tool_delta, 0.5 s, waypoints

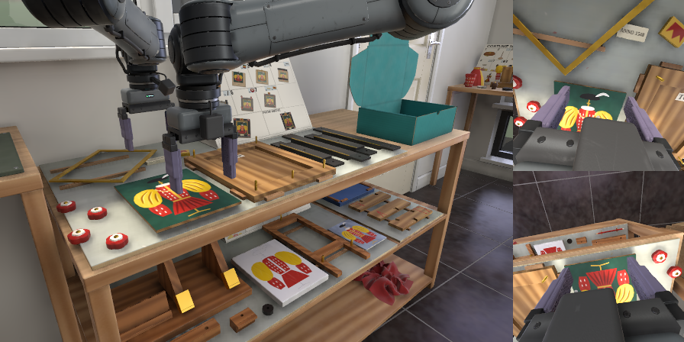R -92 221 538, 0 100 0, -79 0 -62, 94. L -250 220 767, 0 100 0, 79 0 62, 94. Base. Camera 326, 0 36 93, 100 1 0

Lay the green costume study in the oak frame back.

R500500535500500500500 L500500536 B500500500
